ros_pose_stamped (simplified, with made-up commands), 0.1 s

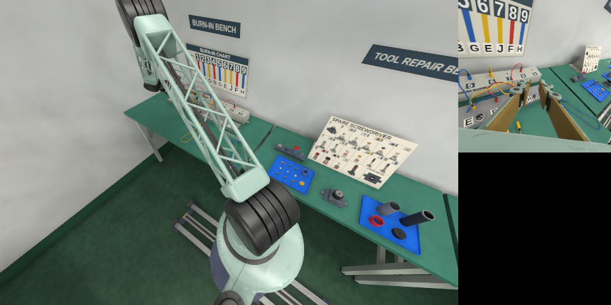R 710 -557 1048, -55 -68 -49, -81 56 15, 26. Base. Camera 24 147 1648, 36 -52 -78, -82 -57 0
pose: {position: {x: 0.7097, y: -0.5570, z: 1.0479}, orientation: {x: 0.435, y: -0.744, z: 0.177, w: 0.475}}
gripper: {position: 0.0257}
base: {forward: 0.0000, left: 0.0000, turn_left: 0.000}

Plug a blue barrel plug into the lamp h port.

pose: {position: {x: 0.7084, y: -0.5569, z: 1.0484}, orientation: {x: 0.434, y: -0.744, z: 0.177, w: 0.475}}
base: {forward: -0.0209, left: 0.0000, turn_left: 0.000}
